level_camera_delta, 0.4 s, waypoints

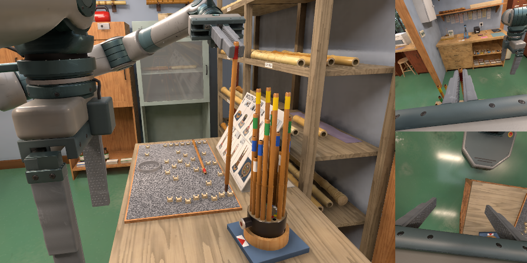R -140 211 278, 0 100 0, -14 0 99, 128. L 75 16 573, 21 36 -91, -98 1 -22, 9. Base. Camera 489, -1 31 95, 100 3 0

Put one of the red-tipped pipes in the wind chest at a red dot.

R500500500 L568493444479499496491 B500500500
